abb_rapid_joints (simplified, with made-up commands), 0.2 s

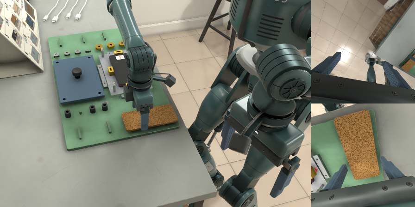R joints 83 29 -101 101 -99 77 92, 430 -87 41, 0 0 -100, 32 95 0, 85. L joints 123 53 -108 83 -72 101 -152, 489 343 319, 0 0 -100, 0 -100 0, 110. Torso joints 381. Base. Camera 864 553 842, -44 -57 -70, -81 58 3
T_ROB_R: MoveAbsJ [83.0,28.8,-101.0,100.7,-98.8,77.2,92.2], v10, fine, tool0;
T_ROB_R: g_MoveTo 84.9;
T_ROB_L: MoveAbsJ [123.5,53.1,-108.4,82.8,-71.6,101.2,-151.7], v10, fine, tool0;
T_ROB_L: g_MoveTo 110.0;
Set_torso [381.4];
Set_base [0.0,0.0,0.0];

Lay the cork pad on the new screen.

T_ROB_R: MoveAbsJ [82.1,28.5,-101.5,100.2,-99.8,76.4,92.1], v50, fine, tool0;
